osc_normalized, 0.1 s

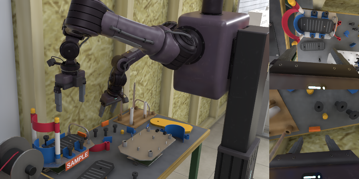R 583 -85 72, 33 -5 -94, 13 99 0, 70. L 458 306 279, 0 0 -100, 0 -100 0, 110. Base. Camera -336 1147 760, 49 -80 -34, -84 -54 5

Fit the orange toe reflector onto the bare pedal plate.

[0.007, 0.002, -0.041, 0.000, 0.000, 0.000, -0.27, 0.000, 0.000, 0.000, 0.000, 0.000, 0.000, -1.00, 0.000, 0.000, 0.000]
